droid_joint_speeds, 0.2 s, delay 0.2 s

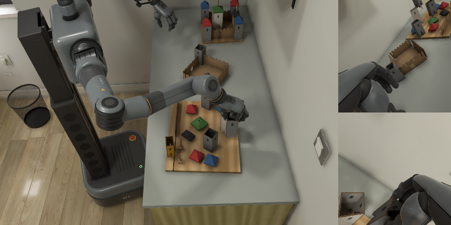R joints 4 95 -17 111 58 -53 59, 554 -491 220, 0 0 -100, 92 -39 0, 38, tips 17 19 124, 26 74 125, 6 74 124, -14 43 57. L joints 38 96 -51 132 86 -36 1, 488 231 192, 1 0 -100, -67 74 0, 45, tips 17 -16 123, 26 -78 124, 6 -78 124, -15 -78 121. Torso joints 700. Base. Camera 155 -1202 1232, 13 63 -77, 95 -29 -8

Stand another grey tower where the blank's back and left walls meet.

[0.85, -0.39, -0.26, 0.05, 0.08, -0.57, -0.40, 0.76, 0.000, 0.000, 0.000, 0.000, 0.000, 0.000, 0.000, 0.000, 0.000, 0.000, 0.000, 0.000, 0.00, -0.01, 0.00, 0.00, 0.00, 0.00, 0.00, 0.53, 0.000, 0.000, 0.000, 0.000, 0.000, 0.000, 0.000, 0.000, 0.000, 0.000, 0.000, 0.000, 0.000, 0.000, 0.000, 0.00]
